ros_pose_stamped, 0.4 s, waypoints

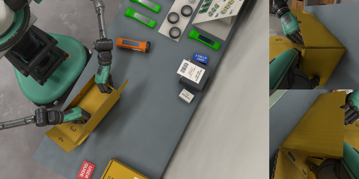R 591 -104 23, 70 -7 -71, 8 100 -2, 0, tips 17 46 121, 19 58 125, 5 55 124, -11 53 119, -27 56 108. L 576 102 47, 65 -6 -76, 4 100 -4, 4, tips 15 -40 122, 22 -58 123, 4 -59 122, -12 -59 122, -27 -62 109. Base. Camera 814 -10 1339, -11 13 -99, 78 63 0
right_pose: {position: {x: 0.5910, y: -0.1041, z: 0.0234}, orientation: {x: 0.033, y: 0.924, z: -0.025, w: 0.381}}
right_gripper: {position: 0.0000}
right_thumb: {thumb_x: 0.0172, thumb_y: 0.0462, thumb_z: 0.1207}
right_index: {index_x: 0.0194, index_y: 0.0581, index_z: 0.1253}
right_middle: {middle_x: 0.0049, middle_y: 0.0549, middle_z: 0.1238}
right_ring: {ring_x: -0.0115, ring_y: 0.0526, ring_z: 0.1194}
right_little: {little_x: -0.0267, little_y: 0.0556, little_z: 0.1083}
left_pose: {position: {x: 0.5756, y: 0.1018, z: 0.0466}, orientation: {x: 0.011, y: 0.937, z: -0.026, w: 0.349}}
left_gripper: {position: 0.0036}
left_thumb: {thumb_x: 0.0153, thumb_y: -0.0398, thumb_z: 0.1217}
left_index: {index_x: 0.0218, index_y: -0.0579, index_z: 0.1231}
left_middle: {middle_x: 0.0038, middle_y: -0.0588, middle_z: 0.1222}
left_ring: {ring_x: -0.0121, ring_y: -0.0590, ring_z: 0.1215}
left_little: {little_x: -0.0271, little_y: -0.0620, little_z: 0.1095}
base: {forward: 0.0000, left: 0.0000, turn_left: 0.000}

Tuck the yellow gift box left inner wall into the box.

right_pose: {position: {x: 0.5893, y: -0.1034, z: 0.0167}, orientation: {x: 0.032, y: 0.921, z: -0.024, w: 0.386}}
right_thumb: {thumb_x: 0.0206, thumb_y: 0.0743, thumb_z: 0.1039}
right_index: {index_x: 0.0197, index_y: 0.0350, index_z: 0.1144}
right_middle: {middle_x: 0.0050, middle_y: 0.0471, middle_z: 0.1199}
right_ring: {ring_x: -0.0114, ring_y: 0.0522, ring_z: 0.1193}
left_pose: {position: {x: 0.5761, y: 0.0980, z: 0.0312}, orientation: {x: 0.032, y: 0.936, z: -0.082, w: 0.340}}
left_gripper: {position: 0.0004}
left_thumb: {thumb_x: 0.0199, thumb_y: -0.0545, thumb_z: 0.1160}
left_index: {index_x: 0.0201, index_y: -0.0496, index_z: 0.1214}
left_middle: {middle_x: 0.0045, middle_y: -0.0554, middle_z: 0.1216}
left_ring: {ring_x: -0.0119, ring_y: -0.0557, ring_z: 0.1205}
left_little: {little_x: -0.0271, little_y: -0.0601, little_z: 0.1095}
base: {forward: 0.0000, left: -0.0001, turn_left: 0.000}
